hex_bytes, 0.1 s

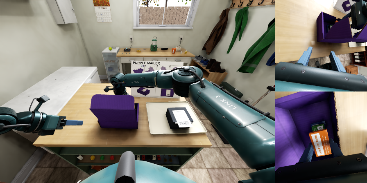R -96 451 395, 0 100 1, 4 -1 100, 48. L -289 381 242, 44 77 46, 90 -36 -27, 55. Base. Camera 538, 0 63 78, 100 0 0

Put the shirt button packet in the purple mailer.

7FF80187D800800800A7C80080080080080080080D800800800
